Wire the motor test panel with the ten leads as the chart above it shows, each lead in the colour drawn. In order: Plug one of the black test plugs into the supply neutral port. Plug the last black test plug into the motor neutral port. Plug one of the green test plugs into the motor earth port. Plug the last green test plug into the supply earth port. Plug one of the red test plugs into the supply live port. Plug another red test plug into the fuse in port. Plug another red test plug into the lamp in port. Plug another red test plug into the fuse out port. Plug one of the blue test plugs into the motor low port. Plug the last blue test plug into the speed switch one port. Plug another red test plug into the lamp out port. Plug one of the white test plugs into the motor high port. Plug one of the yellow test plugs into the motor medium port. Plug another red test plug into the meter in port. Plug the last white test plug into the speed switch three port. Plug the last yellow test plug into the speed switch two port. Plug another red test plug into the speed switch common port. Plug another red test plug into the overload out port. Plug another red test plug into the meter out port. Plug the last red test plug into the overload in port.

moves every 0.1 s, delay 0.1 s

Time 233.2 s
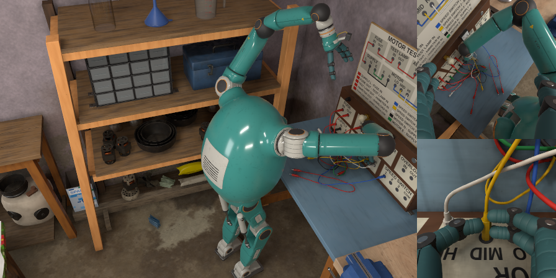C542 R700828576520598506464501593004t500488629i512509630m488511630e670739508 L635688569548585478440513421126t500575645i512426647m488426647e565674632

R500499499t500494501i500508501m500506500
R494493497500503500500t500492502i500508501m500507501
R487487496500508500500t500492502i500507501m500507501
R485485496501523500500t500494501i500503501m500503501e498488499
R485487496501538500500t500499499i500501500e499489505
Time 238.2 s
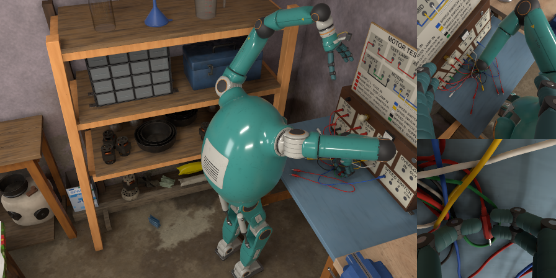C542 R672840567516599503552494415008t500487629i512511631m488513631e669741504 L635688569548585478440513421126t500575645i512426647m488426647e565674632

Rt500504500i500495500
Rt500501499i500498499m500498499
R500500500t500503497i500496497m500495498
R500492500t500504497i500495497m500495498
R499480500500498500500
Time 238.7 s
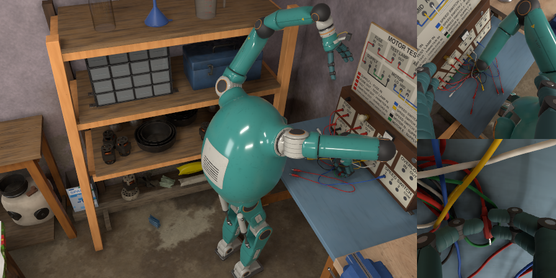C542 R671838567516599503552494415003t500489628i512508630m488511630e669740503 L635688569548585478440513421126t500575645i512426647m488426647e565674632

R497471498500484502500t500503499i500496499m500497499
R494468496499467504500t500503499i500497499m500497499
R489469493497459504500t500502503i500497502m500497502e490478483
R490480494498471503500t500502503i500499502m500497502
R495493498499488501500t500502502m500497501
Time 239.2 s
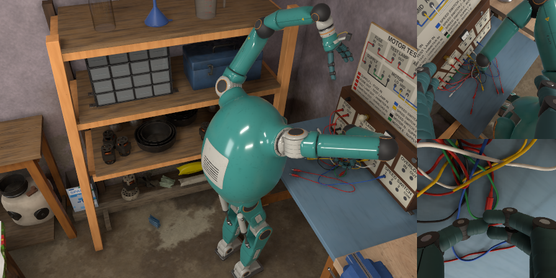C542 R668824565510599506584495446000t500493629i512504630m488507630e666732496 L635688569548585478440513421126t500575645i512426647m488426647e565674632

Rt500504497i500496497m500497498
Rt500510492i500491494m500492495
Rt500510492i500491494m500492495
Rt500506497i500495497m500496498
R503504497499502501500t500502498i500498498m500499499
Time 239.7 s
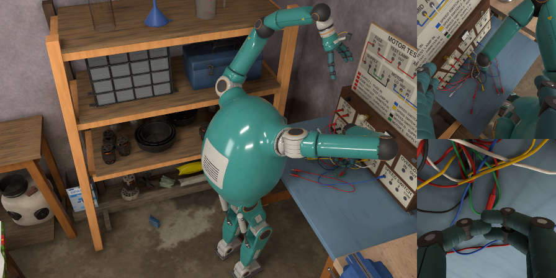C542 R667824565509599506587495450000t500497627i512502629m488503628e665731495 L635688569548585478440513421126t500575645i512426647m488426647e565674632

R507510494496505502500t500495501i500506500m500506501
R509515493490513506500t500487502i500513501m500513502
R510517495483523512500t500485503i500513501m500513502
R508519497483525514500t500489501i500511501
R504520499487520511500i500505501
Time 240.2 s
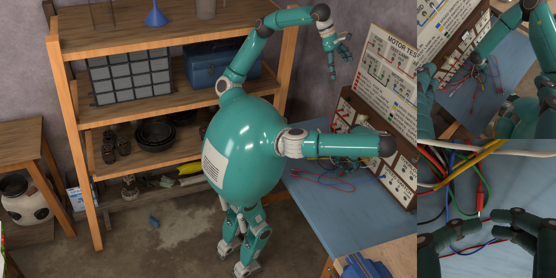C542 R671832561493599486570495429016t500482630i512515630m488516631e669736506 L635688569548585478440513421126t500575645i512426647m488426647e564674632

R502516503493512507500t500499500
R501509508
R501504511
R501502511
R501501508
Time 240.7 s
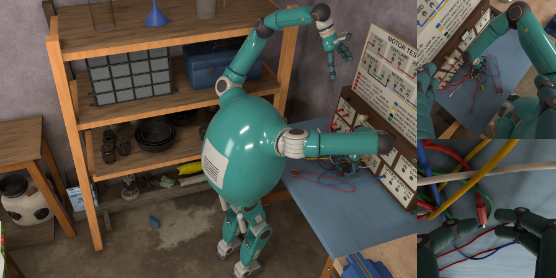C542 R672836565485597481562494422019t500481630i512517631m488517631e671741514 L635688569548585478440513421126t500575645i512426647m488426647e564674632

hold
R500500501
hold
hold
R501500499500498500500
R503500498499495500500
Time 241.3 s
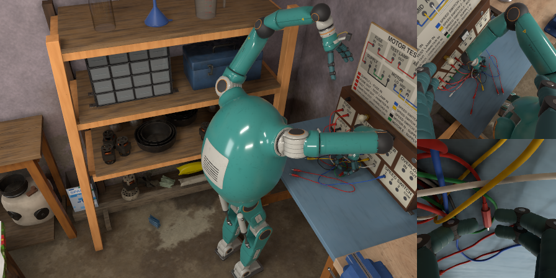C542 R672837566485597480563494423019t500481630i512517631m488517631e671741514 L635688569548585478440513421126t500575645i512426647m488426647e565674632

R503504498499495500500
R501511499e501503505
R502513497500497500500
R505508495500494500500
R507503493501491500500
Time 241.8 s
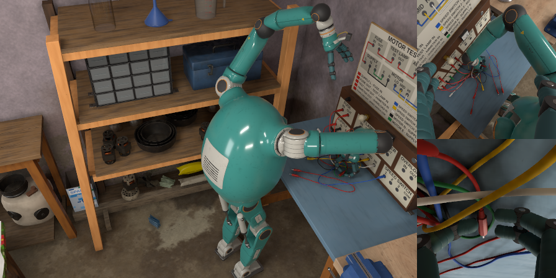C542 R674841564487597478570494429019t500481630i512517631m488517631e672742516 L635688569548585478440513421126t500575645i512426647m488426647e565674632

R506501493501489500500
R506501493500487500500
R506501492499486500500
R505502494500489500500
R502503497
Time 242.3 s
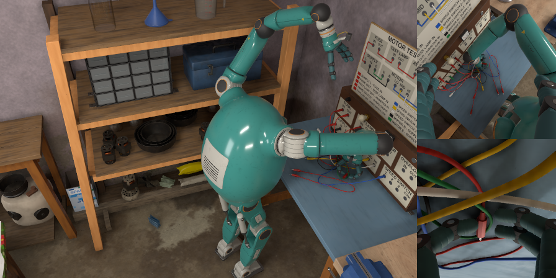C542 R677841561491597476583494444019t500481629i512517631m488517631e671742514 L635688569548585478440513421126t500575645i512426647m488426647e565674632

R500503498
R500503499
Ri500502501
hold
Ri500502502
